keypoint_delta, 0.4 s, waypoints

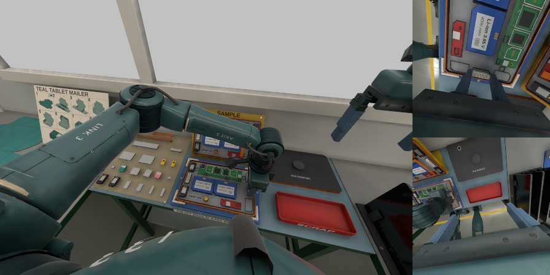R 324 206 214, 0 100 0, 98 0 -21, 110. L 150 471 258, 0 100 0, 21 0 98, 39. Base. Head 12 43. Camera 1264, 0 69 73, 100 0 0

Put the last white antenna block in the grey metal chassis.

L499508500498501496500500505
